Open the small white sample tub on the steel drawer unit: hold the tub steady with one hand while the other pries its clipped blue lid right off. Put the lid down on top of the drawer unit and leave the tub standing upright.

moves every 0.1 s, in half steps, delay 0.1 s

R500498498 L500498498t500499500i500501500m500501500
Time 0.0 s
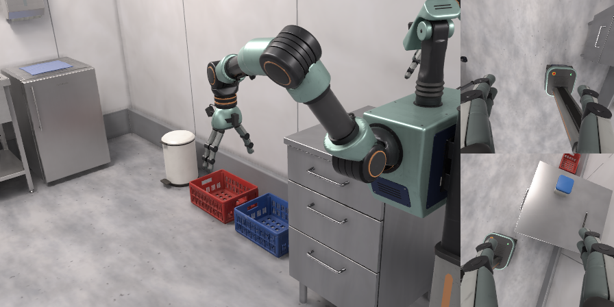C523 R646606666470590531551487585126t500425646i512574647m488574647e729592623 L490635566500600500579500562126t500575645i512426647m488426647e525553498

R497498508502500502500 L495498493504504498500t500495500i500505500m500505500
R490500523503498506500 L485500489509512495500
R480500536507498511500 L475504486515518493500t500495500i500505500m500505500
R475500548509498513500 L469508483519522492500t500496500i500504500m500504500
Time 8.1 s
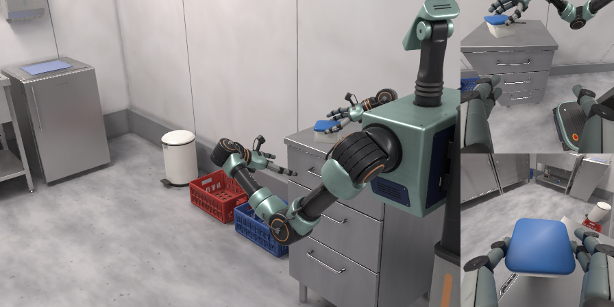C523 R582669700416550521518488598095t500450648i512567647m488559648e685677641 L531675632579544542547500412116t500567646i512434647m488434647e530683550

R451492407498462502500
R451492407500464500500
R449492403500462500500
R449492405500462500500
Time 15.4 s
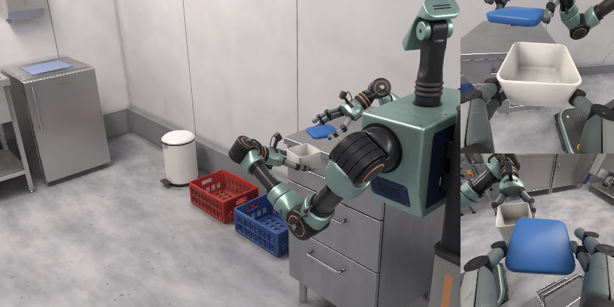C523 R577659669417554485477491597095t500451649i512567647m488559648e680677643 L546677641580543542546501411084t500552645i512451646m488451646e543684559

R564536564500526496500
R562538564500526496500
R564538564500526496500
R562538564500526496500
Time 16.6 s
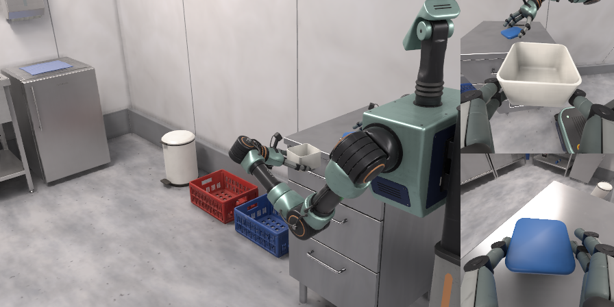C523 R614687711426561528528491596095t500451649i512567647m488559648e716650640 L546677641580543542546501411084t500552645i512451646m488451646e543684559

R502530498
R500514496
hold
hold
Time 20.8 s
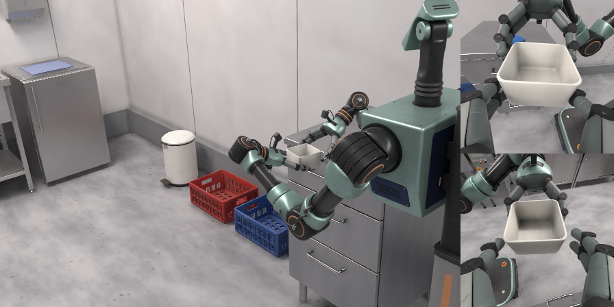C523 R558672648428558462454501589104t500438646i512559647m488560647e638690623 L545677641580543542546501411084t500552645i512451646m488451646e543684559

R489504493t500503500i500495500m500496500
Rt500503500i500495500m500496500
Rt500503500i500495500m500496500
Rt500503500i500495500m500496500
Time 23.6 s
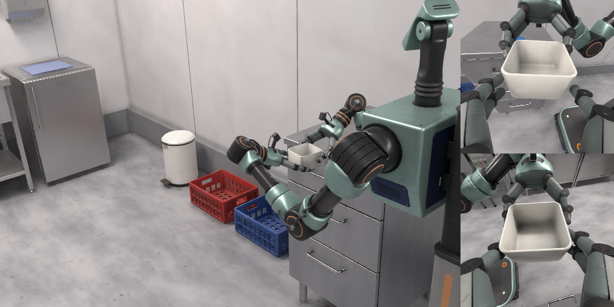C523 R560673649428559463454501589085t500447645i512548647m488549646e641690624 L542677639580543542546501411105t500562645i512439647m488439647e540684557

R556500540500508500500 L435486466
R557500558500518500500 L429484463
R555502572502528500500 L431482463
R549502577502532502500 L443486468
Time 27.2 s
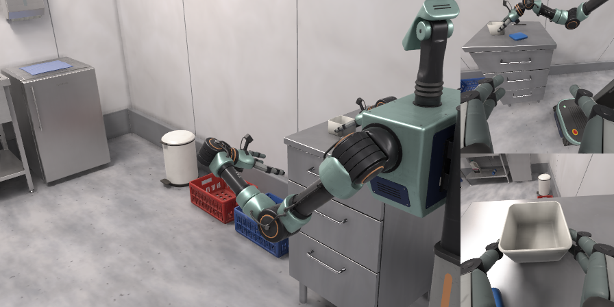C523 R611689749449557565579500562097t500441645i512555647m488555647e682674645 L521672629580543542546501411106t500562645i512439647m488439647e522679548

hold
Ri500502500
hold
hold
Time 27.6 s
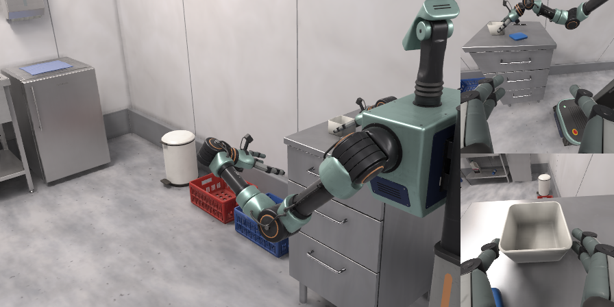C523 R611689749449557565579500562110t500435645i512563647m488563647e682674645 L521672629580543542546501411106t500562645i512439647m488439647e522679548

R503490494
R507478489t500501501
R512464483
R514452481t500501500
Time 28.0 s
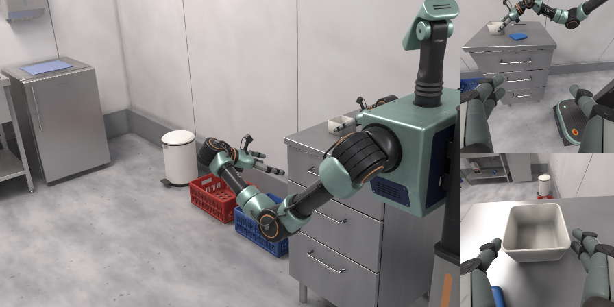C523 R612686748449557565579500562110t500435645i512563647m488563647e686673645 L521672629580543542546501411106t500562645i512439647m488439647e522679548

R514442479
R514430481
R510426485
R507432489
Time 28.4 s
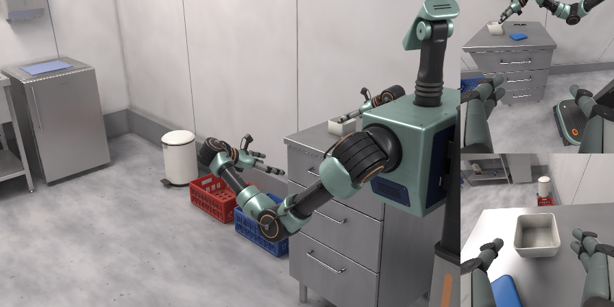C523 R615673744449557565579500562110t500436645i512563647m488563647e692666648 L521672629580543542546501411106t500562645i512439647m488439647e522679548

R505444492
R503454494
R500468496
hold
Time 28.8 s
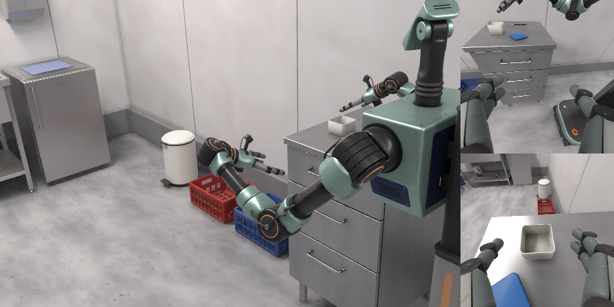C523 R616662743449557565579500562110t500436645i512563647m488563647e693662651 L521672629580543542546501411106t500562645i512439647m488439647e522679548

hold
hold
hold
hold
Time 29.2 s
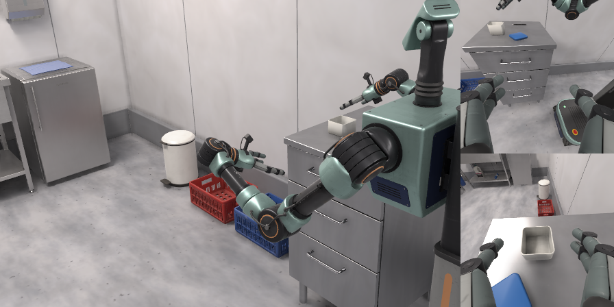C523 R616662743449557565579500562110t500436645i512563647m488563647e693662651 L521672629580543542546501411106t500562645i512439647m488439647e522679548

R500496496
hold
R500496496
hold
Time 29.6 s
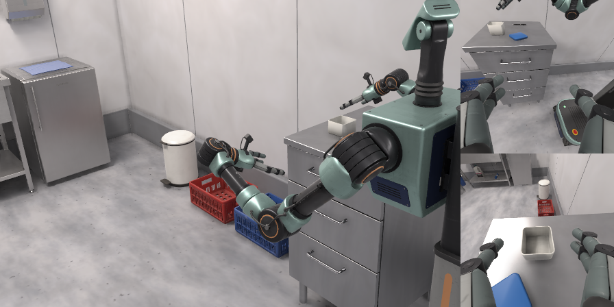C523 R616661743449557565579500562110t500436645i512563647m488563647e693662651 L521672629580543542546501411106t500562645i512439647m488439647e522679548

hold
hold
hold
hold
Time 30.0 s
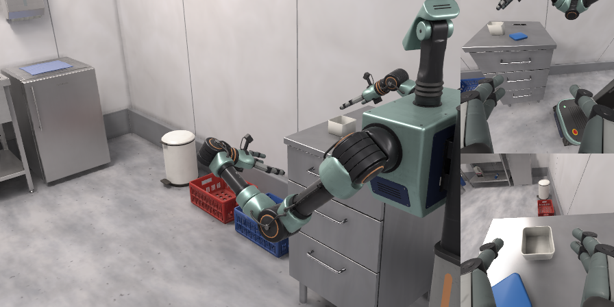C523 R616661743449557565579500562110t500436645i512563647m488563647e693662651 L521672629580543542546501411106t500562645i512439647m488439647e522679548

done
